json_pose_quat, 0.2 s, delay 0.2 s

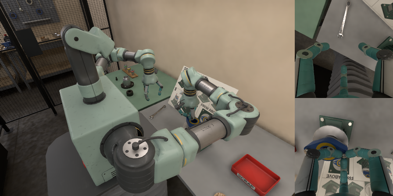R 454 47 159, 0 0 -100, 36 93 0, 11, tips 0 -13 131, 12 6 132, -13 7 132. L 382 304 199, 0 0 -100, 89 -45 0, 81, tips 0 49 147, 42 -24 147, -42 -24 147. Base. Camera -18 -445 758, 36 74 -57, 86 -50 -10
{"right": {"position": [0.454, 0.047, 0.159], "rotation": [0.000, 0.183, 0.983, 0.000], "gripper": 0.011, "thumb": [0.000, -0.013, 0.131], "index": [0.012, 0.006, 0.132], "middle": [-0.013, 0.007, 0.132]}, "left": {"position": [0.382, 0.304, 0.199], "rotation": [0.000, 0.852, 0.523, 0.000], "gripper": 0.081, "thumb": [0.000, 0.049, 0.147], "index": [0.042, -0.024, 0.147], "middle": [-0.042, -0.024, 0.147]}, "base": [0.000, 0.000, 0.000]}

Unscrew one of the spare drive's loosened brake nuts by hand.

{"right": {"position": [0.454, 0.046, 0.160], "rotation": [0.000, -0.203, 0.979, 0.000], "gripper": 0.000, "thumb": [0.000, -0.010, 0.129], "index": [0.005, 0.003, 0.128], "middle": [-0.005, 0.004, 0.128]}}
